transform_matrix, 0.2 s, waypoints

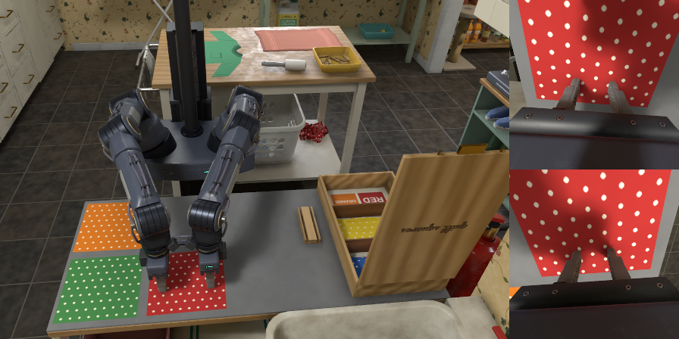R 674 -69 13, 0 0 -100, 100 2 0, 42. L 671 55 13, 0 0 -100, -100 -2 0, 45. Base. Camera 1395 80 946, -78 9 -62, 10 99 2
right matrix: -0.017 1.000 0.000 0.674 1.000 0.017 0.001 -0.069 0.001 0.000 -1.000 0.013; gripper: 0.042
left matrix: 0.024 -1.000 0.002 0.671 -1.000 -0.024 -0.001 0.055 0.001 -0.002 -1.000 0.013; gripper: 0.045
base: 0.000 0.000 0.000

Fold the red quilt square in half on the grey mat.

right matrix: -0.017 1.000 0.001 0.674 1.000 0.017 0.001 -0.069 0.001 0.001 -1.000 0.009; gripper: 0.032
left matrix: 0.023 -1.000 0.002 0.671 -1.000 -0.023 0.000 0.054 0.000 -0.002 -1.000 0.009; gripper: 0.041
